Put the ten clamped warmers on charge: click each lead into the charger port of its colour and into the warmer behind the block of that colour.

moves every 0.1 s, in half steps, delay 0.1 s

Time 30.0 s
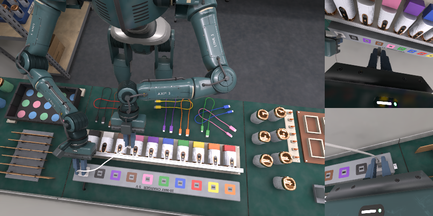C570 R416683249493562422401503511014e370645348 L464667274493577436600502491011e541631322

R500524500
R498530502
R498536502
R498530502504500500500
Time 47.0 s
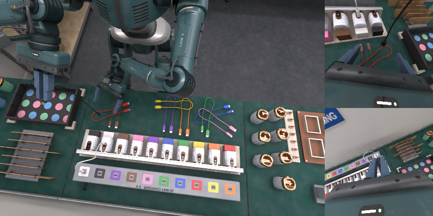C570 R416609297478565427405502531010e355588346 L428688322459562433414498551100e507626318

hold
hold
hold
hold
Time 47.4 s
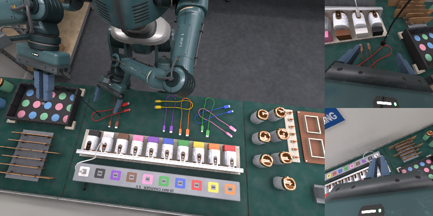C570 R416609297478565427405502531010e355588346 L428688322459562433414498551100e507626318

hold
hold
hold
hold
hold
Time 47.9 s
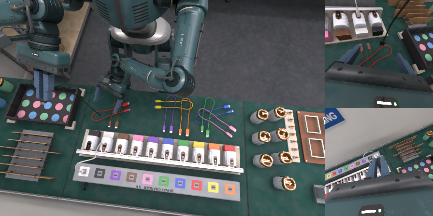C570 R416609297478565427405502531010e355588346 L428688322459562433414498551100e507626318

L493502491500506500460
L484506480500512500460
L476510467500516500460
L472512465500520500460
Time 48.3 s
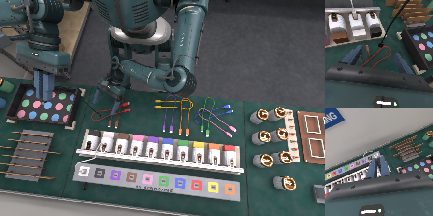C570 R416609298478565427405502531010e355588346 L425690318454562436418498557082e508624317

L474510467500518500460
L481506476500514500460
L489504487500508500460
L496502496500502500460
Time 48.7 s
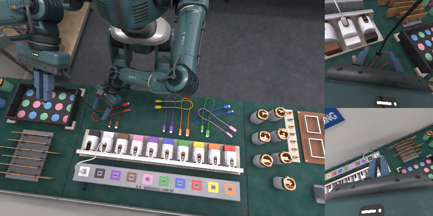C570 R416609297478565427405502531010e355588346 L420691313448562441425498566046e509621317

L500500500500500500460
L500500502500500500463
L500500500
hold
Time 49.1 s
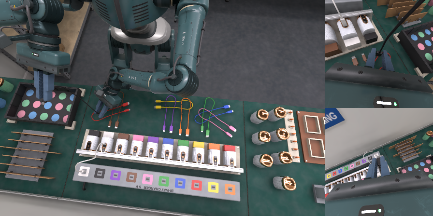C570 R416609298478565427405502531010e355588346 L420691313448562441425499566015e509622317

hold
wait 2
R478510499497510488500e477496522 L503484492500496500500
R450520496493522471500e453506545 L506462485500488500500
R416534494489536452500e427536570 L507436471500480500500
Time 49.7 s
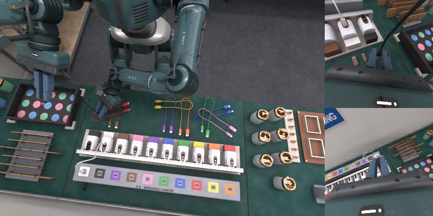C570 R413611297478565427407508535010e351588350 L421689312449562440423498564015e510619316

R390546493487550438500e417556593 L510418463502474498500
R378552492488556432500e419564609 L513408457502472498500
R382552490488558430500e435562609 L515408453502470500500
R411560486488560432500e458544584 L518424434502470500500
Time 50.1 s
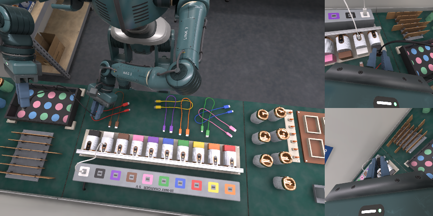C570 R390620296482568429438548562010e334601372 L423672304461563433413498549015e510609315

R446570480490562432500 L519446406502470500500
R493582473490562432500 L521470372502470500500
R526592469492562433500 L521488349500470500500
R542596467492562433500 L522500343500472500500
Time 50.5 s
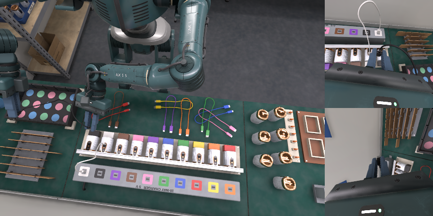C570 R382636291486571431501570572010e333609375 L427662281477565427404498528015e511605314

R542592469492564433500 L521508353500474500500
R533578480493564435500 L515532385500482500500
R519564488495564435500 L507558422500490500500
R509554495495566435500 L503568458
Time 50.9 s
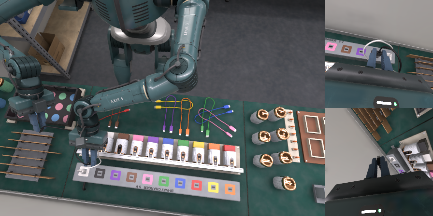C570 R390654285490574433563556553010e338619369 L431667254490566425401498511015e505611316

R504548500495566435500 L500562482498498500500
R502544502497566437500 L498544496
R502542502499564441500e505526507 L498524500
R502534500499552454500e504518504 L498512502
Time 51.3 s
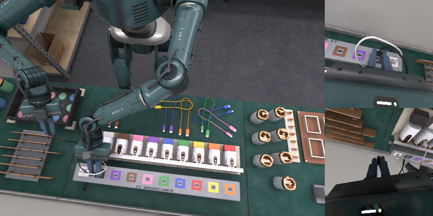C570 R391664285494577436598518512010e339626371 L431678250492565425400499510015e502617317

R502524500500536468500
R502512502500518482500
L500502500
hold
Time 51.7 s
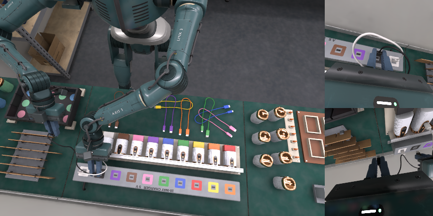C570 R391668285496578437599497490010e339628371 L431679250492565425400499510015e501617317

hold
hold
L498510502
L498520502
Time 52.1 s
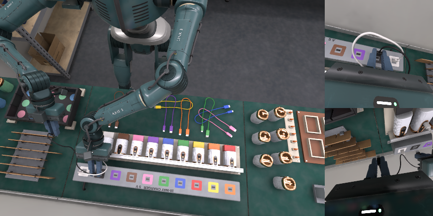C570 R391668285496578437599497490010e339628371 L431680250492565425400499510015e501618317

L498520500498502500500
L500516500
L500512500
L498510500e492500501
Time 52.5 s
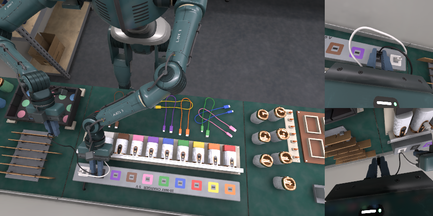C570 R391668285496578437599497490010e339628371 L431684250491565424401499511015e500620318

L498510500
L500512500
L502518500
L500524500
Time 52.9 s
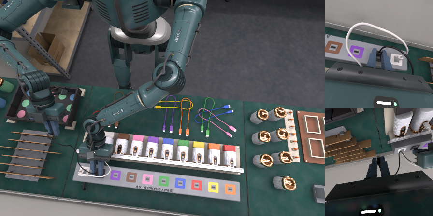C570 R391668285496578437599497490010e339628371 L430686250491564424401499511015e499621318

R498502498 L500530500
L500532500
L500528500
L500528500504500498500
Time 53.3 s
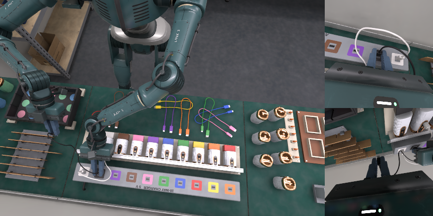C570 R391668285496578437599497490010e339628371 L430687250491563423401498510015e499622319

L500516500
L500504500
L500502500
hold
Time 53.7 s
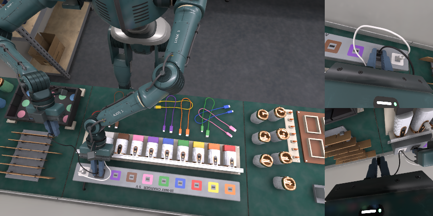C570 R391669285496578437599497490010e339628371 L430687250491564424401499510015e499621319

hold
hold
L500502500500500500519
hold
hold
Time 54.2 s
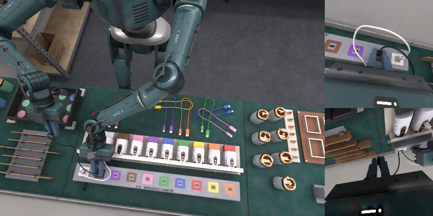C570 R391668285496578437599497490010e339628371 L430687250491565424401499510021e499622319

hold
L500498502
L503486512
L505472529
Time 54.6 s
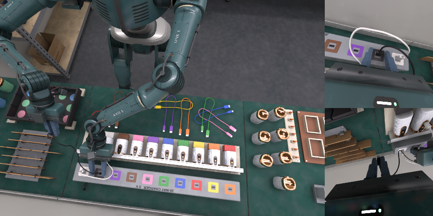C570 R391668285496578437599497490010e339628371 L430687251491565424401499511034e500621318

L506452551
R502500500500502500500 L506436569
R506496505 L508434587
R513494512 L512442602e527458491
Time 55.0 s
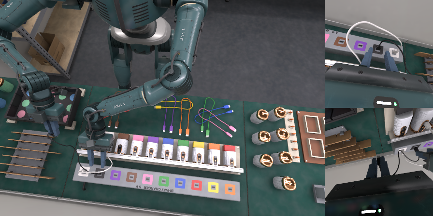C570 R391668285495578437599497489010e339628371 L432675262491564424401499511034e508613315

R530488522 L523456611500502498500e529464493
R549484530 L535472613498506498500e537474494
R568486520 L557488597496512500500
R578492501 L573500579494518501500
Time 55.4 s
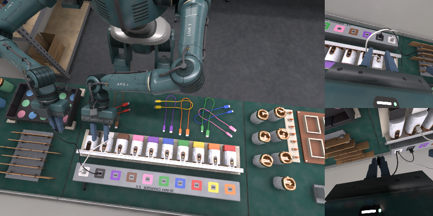C570 R399666290495578437599497489010e342630367 L437667285488563423401499515034e516607314

R579504481 L584528558492520501500
R568518468 L583560546492520501500
R547544463 L581596531492522503500
R526564469 L576618521492522503500e580566525
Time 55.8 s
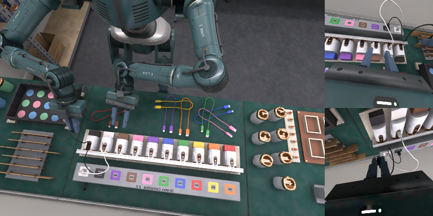C570 R414668285495578438599497489010e353636356 L455674297476558422404499529034e534612316

R510570481 L561606515494516501500e575580535
R503560490 L539572511496512502500e562570537
R498540496500500502500 L519536506e537540524
R498522500 Le513514510
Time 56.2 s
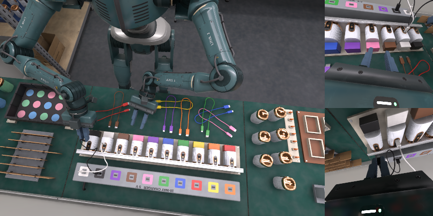C570 R416681281495578438599497489010e356641357 L466693300466554423408498539034e547625322

R500510500
hold
R500502500
hold
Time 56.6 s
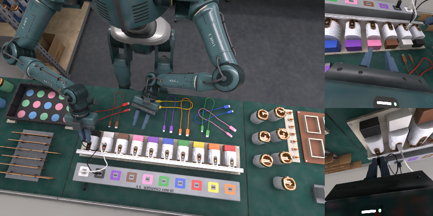C570 R416683281495578438599498489010e357642357 L466694300466554423408498539034e547626323

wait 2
R498510502
R498518504
R498520504
R498516504
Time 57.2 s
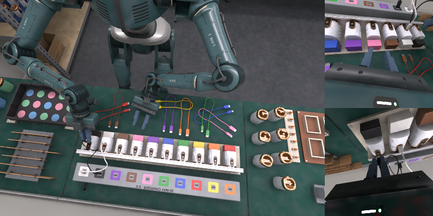C570 R416686282495578438599498489010e357643358 L466694300466554423408498539034e547626323

R498512502
R500510500
R500510500
R500512500e498498500
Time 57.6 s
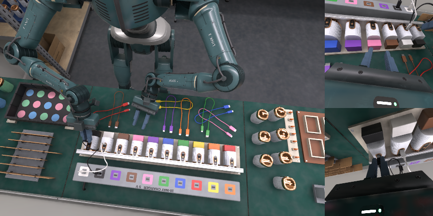C570 R415688282495578438599498489010e357644359 L466694300466554423408498539034e547626323

R500518500
R500522500
R500528500
R498532500 L500502498
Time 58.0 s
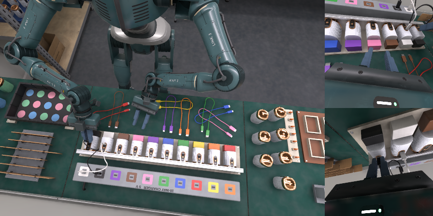C570 R415690282495577437599498489010e357644359 L466694300466554423408498539034e547626323

hold
hold
R498516500
R500506500
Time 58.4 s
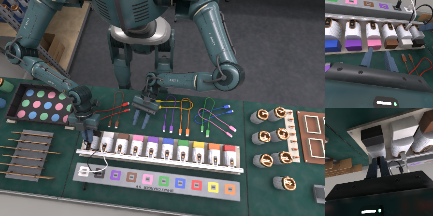C570 R415690282494576436599498489010e357644359 L466694300466554423408498539034e547626323

R500502500
hold
hold
hold
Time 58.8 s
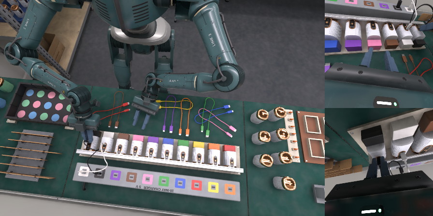C570 R415690282495578438599498489010e357644359 L466694300466554423408498539034e547626323

R500502500500500500519 L500500500500500500492
hold
hold
R500500500
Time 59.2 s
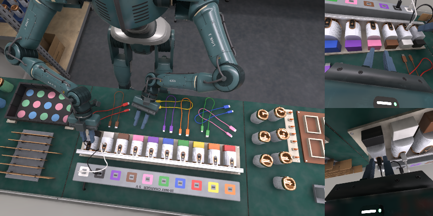C570 R415690282495578438599498489029e357644359 L466694300466554423408498539026e547626323

R500498502
R501484510 L500500502
R501466522 L499498506502498498500
R504444537500498500500 L500498514502494498500
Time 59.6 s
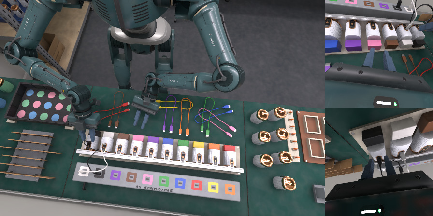C570 R416687284495578438599498489029e356643359 L466694300467554423408499539026e547626322

R505430547502492504500e478472501 L500496518502494498500
R503444545500474520500e478466497 L500498520504494498500
R502470534500454538500e482468496 L500496520504492498500
R501494524500438554500e485470494 L497496522504492498500
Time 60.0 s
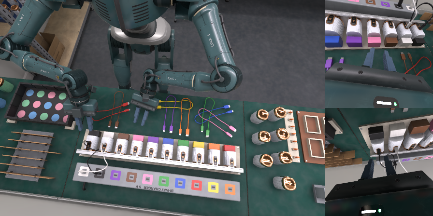C570 R416676293495577436599512507029e351637359 L466693304471557423406499534026e545627322

R500508518499426564500e489468493 L498496520502492498500
R500516516498422570500e491470491 L500498520502494500500
R500516514500422570500 L500498520504494500500
R500516514500422572500 L500496520504492498500
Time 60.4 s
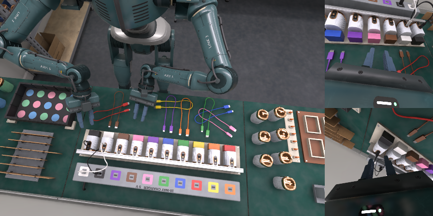C570 R417679297494573432564555554029e349631358 L466692309475559423404498529026e543629322

R498516514500424572500 L500496520504492498500
R500516516499426574500 L500496520504492498500
R502516516499426574500e506468479 L500496520502492498500
R502516516499428576500 L500498520502494498500
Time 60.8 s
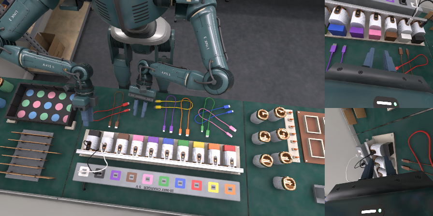C570 R417682301494569428491571570029e349625355 L466691313481561423403499523026e540632322

R500516514499430578500 L498498520504494500500
R498516516501430579500 L498496520504492500500
R500514516501430579500 L500496520504492498500
R500514514501432579500e524468469 L500496520504494498500
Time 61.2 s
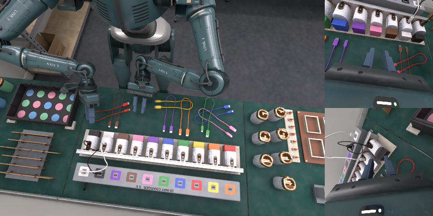C570 R417686304494565424424546546029e352619350 L466690317485563424402499518026e537634323

R500514514499438576500e523488476 L500496520502494500500
R501512512499452562500e507510495 L500498516502494500500
R501510510501468542500e500518504 L499498510
R500504504499484522500
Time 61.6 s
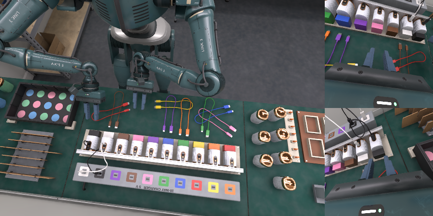C570 R417688307493562422401505512029e354619347 L466690321488565425401499514026e535637323

hold
hold
hold
B500501500
L500500500500498500500 B500504500
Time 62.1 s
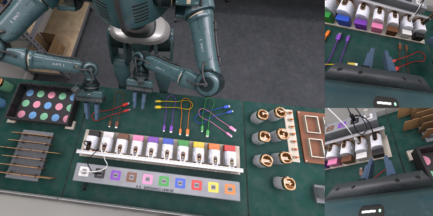C570 R417688307493561421401502510029e355619347 L466690321488565425401499515026e535637323

B500508500
B500512500
B500516500
B500519500
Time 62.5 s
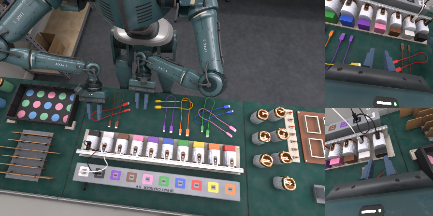C570 R422688306493561421401502510029e359619346 L471690320489565425401499514026e539637323

B500523500
B500526501
B500530501
B500532500
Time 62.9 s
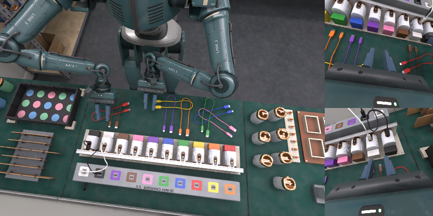C570 R433688305493561421401502510029e370619345 L482690319489565425401499513026e550637322

B500534500
B500536500
B500537500
B500538500
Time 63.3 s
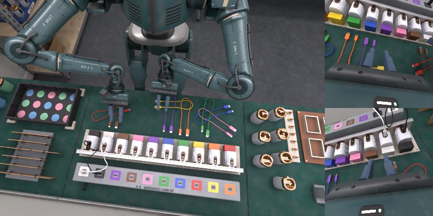C570 R448688303493561421401502510029e385619344 L497690318489565425401499513026e566637320

B500539501
B501539501
B501539501
B500538500
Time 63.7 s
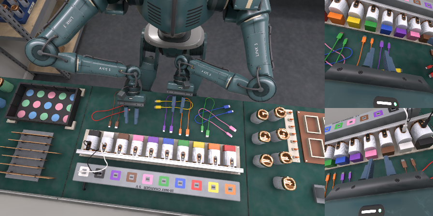C570 R465688301493561421401502510029e402619341 L514690316489565425401499513026e582637318

B500537500
B500535500
B500533500
B500530500
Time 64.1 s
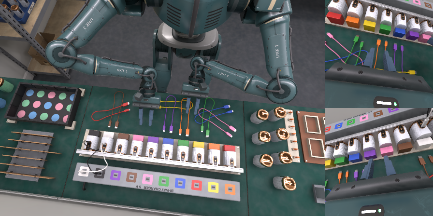C570 R480688300493561421401502510029e417619340 L529690314489565425401499513026e597637317

B500528501
B500525501
B500521500
B500517500
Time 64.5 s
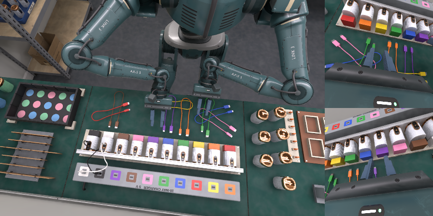C570 R491688299493561421400502510029e428619339 L540690313489565425401498513026e608637316

B500514500
B500510500
B500506500
hold
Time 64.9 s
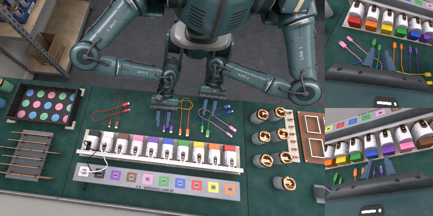C570 R495688298493561421400502510029e433619338 L544690313489565425401499513026e613637316

hold
L497510492
L496522481500498500500
L493534469500496500500
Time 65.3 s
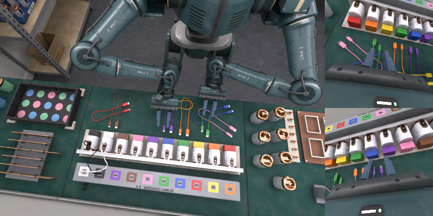C570 R495688298494561421400502510029e432619338 L544692311490565425401499512026e613637316

L490544463500496500500
L490546461500496500500
L492544465
L495536477500498500500
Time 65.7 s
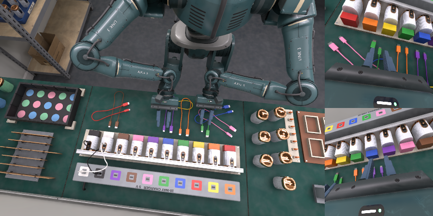C570 R495688298494561421400502510029e432619338 L542701303492565424400499510026e611640317

L497528490
L498518496
L500512498
hold
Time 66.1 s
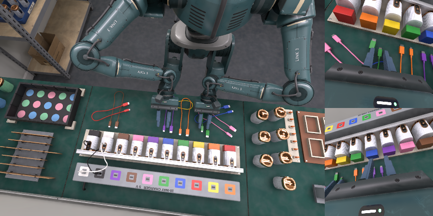C570 R495688298494561421400502510029e433619338 L541706301492565424400499509026e611641317

hold
hold
R500500500500500500540 L502504500502500502474
R500500500500500500540
R500500500500500500540 L500504502
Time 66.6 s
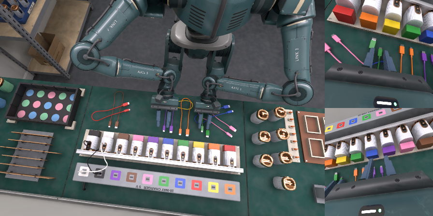C570 R495688298494561421400502510035e433619338 L542706301492565424400499509020e611641318

R500500500500500500540 L498502500500500500500
R500500500500500500540
R500500500500500500540
R500500500500500500534
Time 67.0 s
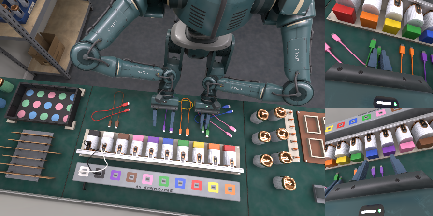C570 R495688298494561421400502510071e433619338 L541706302492565424400498509011e611641318

hold
hold
hold
hold
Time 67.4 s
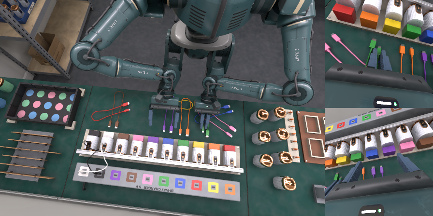C570 R495688298494561421400502510100e433619338 L541706302492565424400498509011e611641318

hold
L500492500
R502498502 L500478500
R503496508 L502452498
R505494513 L504424498500498500500
